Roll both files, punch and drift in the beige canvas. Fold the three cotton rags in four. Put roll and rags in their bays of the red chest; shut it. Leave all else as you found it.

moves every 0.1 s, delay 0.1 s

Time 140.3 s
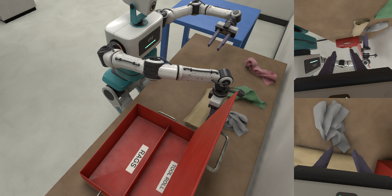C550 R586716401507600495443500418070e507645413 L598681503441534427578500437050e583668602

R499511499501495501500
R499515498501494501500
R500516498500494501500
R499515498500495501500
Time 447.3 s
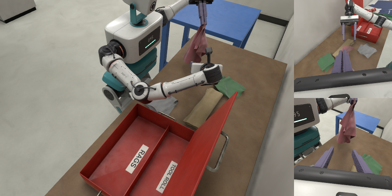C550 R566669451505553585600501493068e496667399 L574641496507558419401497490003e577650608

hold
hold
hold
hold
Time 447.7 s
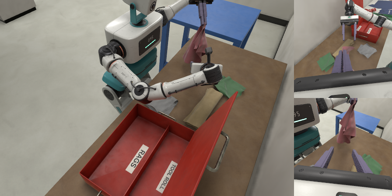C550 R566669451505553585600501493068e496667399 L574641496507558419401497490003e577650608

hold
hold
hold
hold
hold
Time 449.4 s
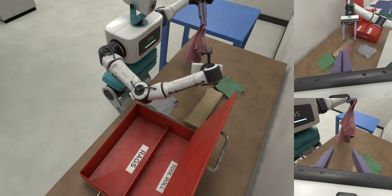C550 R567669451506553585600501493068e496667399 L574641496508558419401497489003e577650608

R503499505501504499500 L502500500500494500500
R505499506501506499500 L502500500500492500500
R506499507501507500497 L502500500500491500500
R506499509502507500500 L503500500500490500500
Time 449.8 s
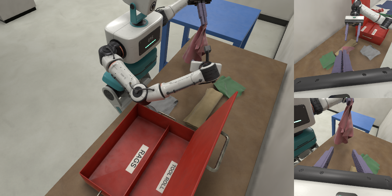C550 R568669453512552584599500487068e494669397 L575641496515557420402498480003e577649608

R507499510502508499500e491504494 L503500501500488500500
R507498509502509499500 L503500501500488500500
R506497510502509499496 L503500500500488500500
R507498510503509499500 L504500500500487500500
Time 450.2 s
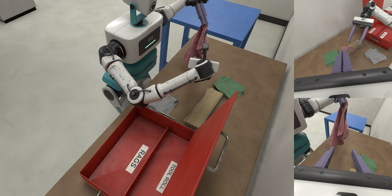C550 R572668458524550584596500473061e491670395 L577641496530557424408498462003e578646606

R508499511503509499500 L504500500500487500500
R508499510502508500500 L504500500500488500500e500484491
R507499509502508500496 L503500500500488500500
R506499509501508499500 L503500501501489500500
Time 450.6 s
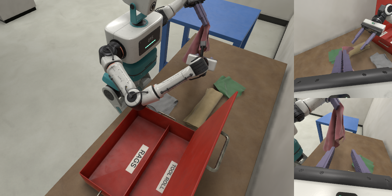C550 R575667462535547581592500460057e488673394 L578641496544558431417497445003e579640602

R505499508501507499500 L502500500501491500500
R505498506502506500500 L502500500500492500500
R504499505502505500500 L502500500500493499500
R503499504 L502499500500495499500
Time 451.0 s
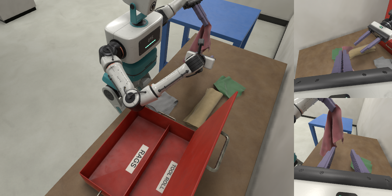C550 R577667466544545578587501451057e486673393 L579641497553558438425498434003e579634597

R502500503500502500500 L501500500500497500500
R501500502
hold
hold
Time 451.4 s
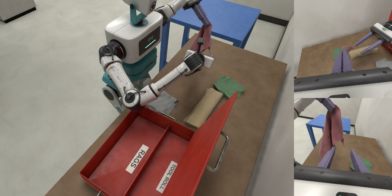C550 R578667467546544577586501449057e485673392 L580641497556558440428498431003e579632595

hold
hold
hold
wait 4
R503502505500500500490
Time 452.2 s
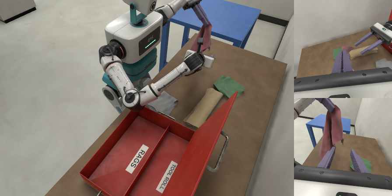C550 R578667467546544577586501449057e485673392 L580641497556558440428498431003e579632595

R507505511500500500480
R509507515
R509507516500500499471e508501505
R509506516e508500505
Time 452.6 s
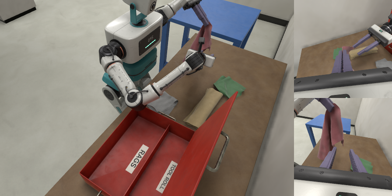C550 R580669471546544577586501449038e488674394 L580641497556558440428498431003e579632595

R510505516500500500500e510498506
R510504517
R509504516500500500496
R508502515
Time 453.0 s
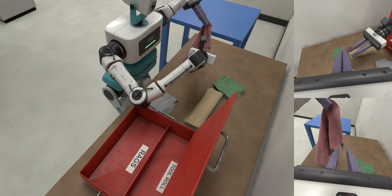C550 R584671477546544577586500449028e493673397 L580641497556558440428498431003e579632595

R507502512
R505502506
hold
hold
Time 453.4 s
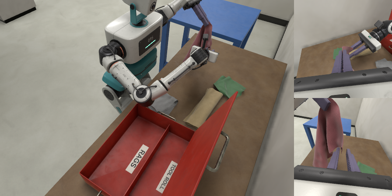C550 R588672483546544577586500449024e496674400 L580641497556558440428498431003e579632595

R499500500500500500488
hold
hold
hold
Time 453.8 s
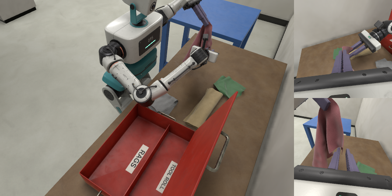C550 R588672483546544577586500449012e496674400 L580641497556558440428498431003e579632595

R500499500500500500488
hold
hold
hold
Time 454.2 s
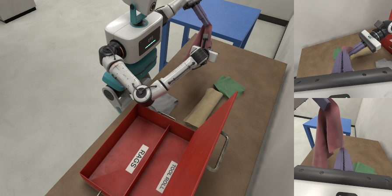C550 R588672483546544577586500449002e496673400 L580641497556558440428498431003e579632595

hold
hold
hold
hold
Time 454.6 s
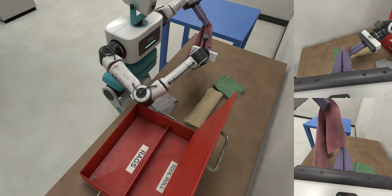C550 R588672483546544577586500449002e496673400 L580641497556558440428498431003e579632595

hold
hold
hold
hold
hold
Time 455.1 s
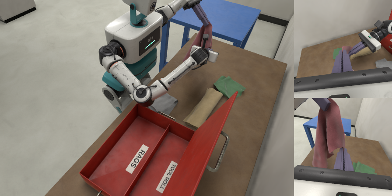C550 R588672483546544577586500449002e496673400 L580641497556558440428498431003e579632595

hold
hold
hold
hold
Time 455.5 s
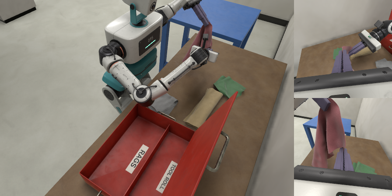C550 R588672483546544577586500449002e496673400 L580641497556558440428498431003e579632595

hold
hold
hold
hold
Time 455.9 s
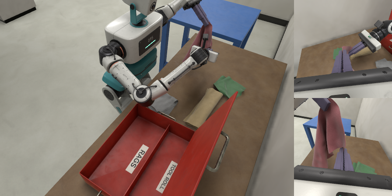C550 R588672483546544577586500449002e496673400 L580641497556558440428498431003e579632595

hold
hold
hold
hold
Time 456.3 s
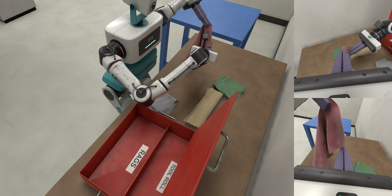C550 R588672483546544577586500449002e496673400 L580641497556558440428498431003e579632595

hold
hold
hold
hold
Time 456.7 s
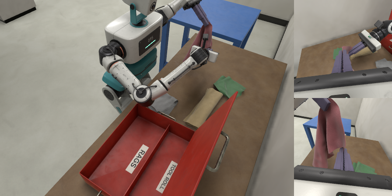C550 R588672483546544577586500449002e496673400 L580641497556558440428498431003e579632595

hold
hold
hold
hold
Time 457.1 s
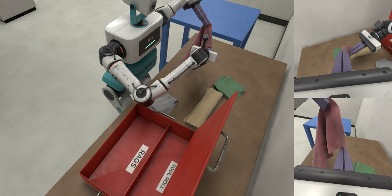C550 R588672483546544577586500449002e496673400 L580641497556558440428498431003e579632595

L500500500500500500509
hold
hold
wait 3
L500500500500500500512
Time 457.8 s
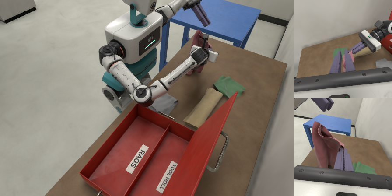C550 R588672483546544577586500449002e496673400 L580641497556558440428498431012e579632595

hold
L500500500500500501504
R499499499499501501500 L501501502498499506500
R497496497498503501500 L503502505497498512504
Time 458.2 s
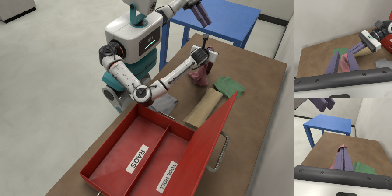C550 R588672483546544577586500449002e496673400 L580641497556558440428498431028e579632595

R494492496498504501500 L506503510496497515500
R491489494498503502500 L509504513496497515504
R489486493498503502500 L512504515496497515500
R487484493498503501500 L514505517496497515504
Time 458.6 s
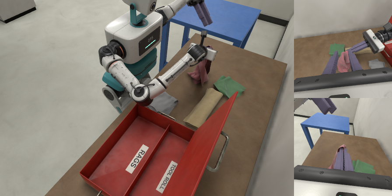C550 R585669481548547574583501445002e494669398 L582642500545565439433479429036e579638600

R486483492497503501500 L515505518496497515500
R487483492497502502500 L514505517496497515504
R488483493498503502500 L513506514496497515500
R489484495498503502500 L511506512497497515500
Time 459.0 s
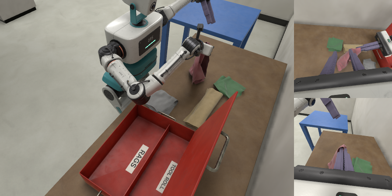C550 R579661478550551569581500441002e490663395 L589644508532570436443460428044e577647607

R491485497498504502500e494481498 L509507509498496516500
R493486498498504502500 L507508507499495517505
R493486498498504501500 L507510506499494517500
R493485498498505502500 L508513506499494517500
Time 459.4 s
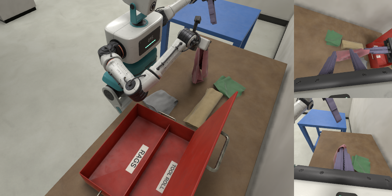C550 R575654476553555565577500437002e488656394 L593647512517574435460445427049e576651609

R493484498498505502500 L508515505499495517500
R493485499499504502500 L507515505499495518504
R493485499499504502500 L507516504499495518500
R494485499498505502500 L507517502500495517500
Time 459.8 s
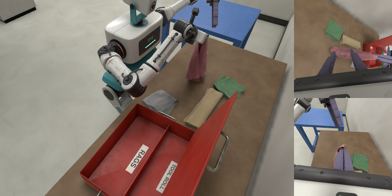C550 R572648476555558560573501432002e486649394 L596654515502575434482436426053e576654611

R494486500498505502500 L507518502500495517500
R494486500498505501500 L506518501499494517505
R494487499498504501500 L506518500499494517500
R494489500498504502500 L505517500499495517500
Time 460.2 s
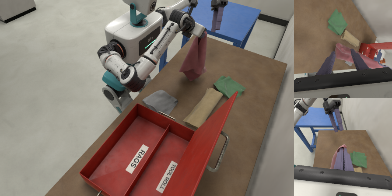C550 R569641475558561554567500426002e485642396 L599662515488573433506433426058e575657611

R495491499498505502500 L504517499499495517500
R496492499498505502500 L503516498499495517503
R496492499499504501500 L502516497502495517500
R497493500500503501500 L502517497505496517500e505495493
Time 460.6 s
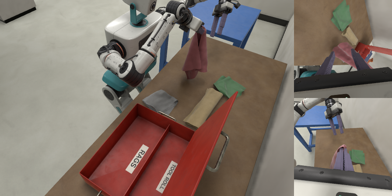C550 R567637475560564548562500422002e484636398 L601669515474567431530437428061e575659612

R497494499500502501500 L502518496506497516500e508496491
R497494499499502501500 L502517496506497515500e509499490
R497495500499502500500 L501519496506497516500e509499489
R497496500500502500500 L501518496506497516503
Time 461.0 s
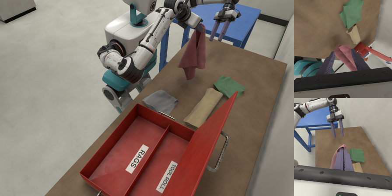C550 R565634475561565545559500420002e483633399 L602677513461564434548453426061e578658608

R497495499500503501500e496493502 L501517496506497516500
R498495499e496491502 L501516496506497516500
R498497500499502500500 L501515497506497516500
R498497499500503500500 L501513497507497516500
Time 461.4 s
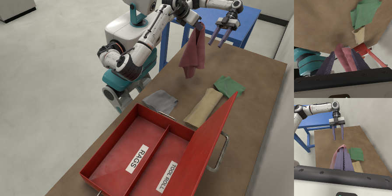C550 R564632475562566543557500418002e482630399 L602684511448559438560474425061e582658603

R499497499500503501500 L500511497507496515500
R499498500499502501500 L500508498506497515500
R499499501 L500505499503498510500
R500500500500501500500
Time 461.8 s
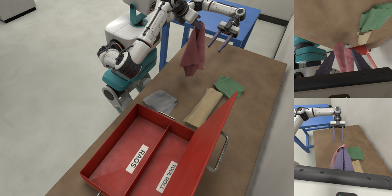C550 R564631474563567540554500416002e481628400 L602689510439552440567494426064e586659597

hold
hold
hold
hold
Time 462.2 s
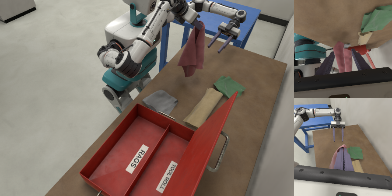C550 R563631475563567540553500415002e481628400 L602690510437549441568500427064e586660597

hold
hold
hold
hold
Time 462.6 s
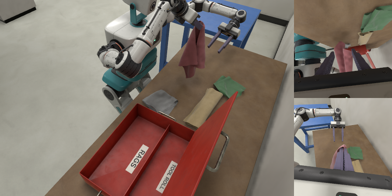C550 R563631475563567540553500415002e481628400 L602690510437549440568500427064e586660597

hold
hold
hold
hold
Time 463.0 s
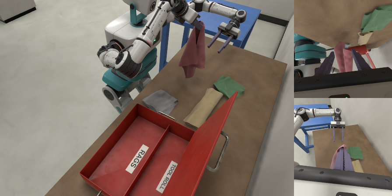C550 R563631475563567540553500415002e481628400 L602690510437549440568500427064e586660597

hold
hold
hold
hold
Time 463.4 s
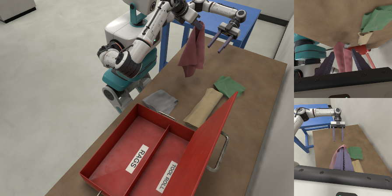C550 R563631475563567540553500415002e481628400 L602690510437549440568500427064e586660597

hold
hold
hold
hold
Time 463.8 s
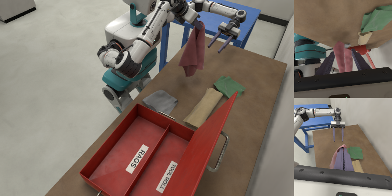C550 R563631475563567540553500415002e481628400 L602690510437549440568500427064e586660597

hold
hold
hold
hold
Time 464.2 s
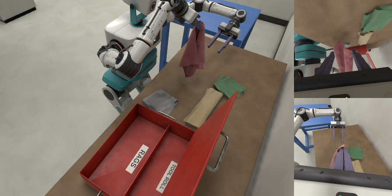C550 R563631475563567540553500415002e481628400 L602690510437549440568500427064e586660597

hold
hold
hold
hold
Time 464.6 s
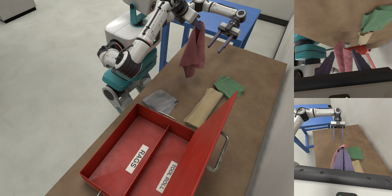C550 R563631475563567540553500415002e481628400 L602690510437549440568500427064e586660597

hold
hold
hold
hold
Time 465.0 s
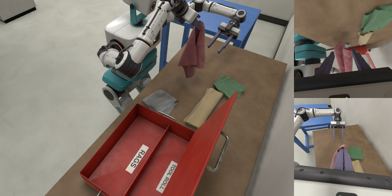C550 R563631475563567540553500415002e481628400 L602690510437549440568500427064e586660597

hold
hold
hold
hold
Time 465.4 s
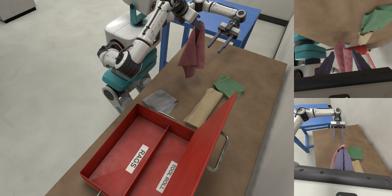C550 R563631475563567540553500415002e481628400 L602690510437549440568500427064e586660597

hold
hold
hold
hold
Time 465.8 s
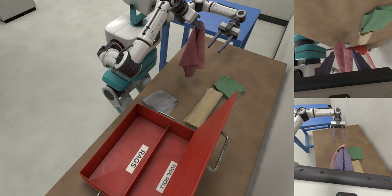C550 R563631475563567540553500415002e481628400 L602690510437549440568500427064e586660597

hold
R500500500500499500500
R500500500499499499500
R500500500498498498500
